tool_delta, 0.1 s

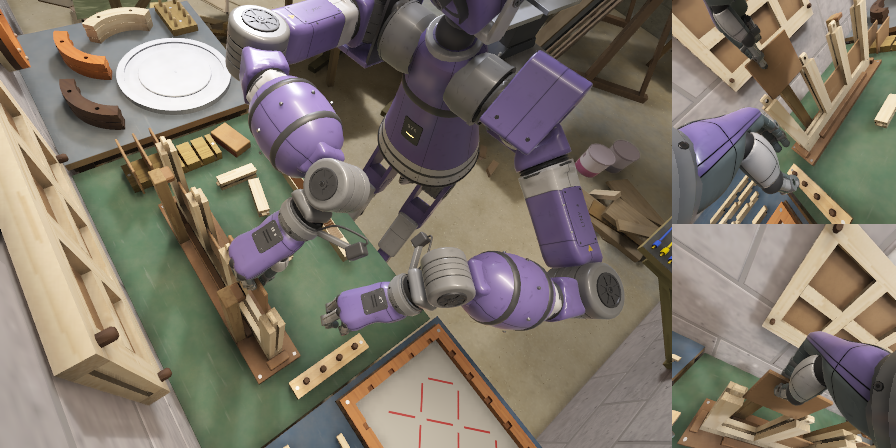R -39 582 222, -9 100 -4, -88 -10 -46, 0, tips 15 38 124, 16 53 126, 7 45 62, -10 44 56. L 131 675 201, 0 100 0, 98 0 18, 45, tips 15 -17 125, 24 -77 126, 6 -77 125, -10 -40 66. Base. Camera 927, 13 85 50, 99 -15 0

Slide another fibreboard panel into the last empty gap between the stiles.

R500500503t503523490i505477489m500500501r500500500 L500500500500500500499t500500500i500500500m500500500r500500500
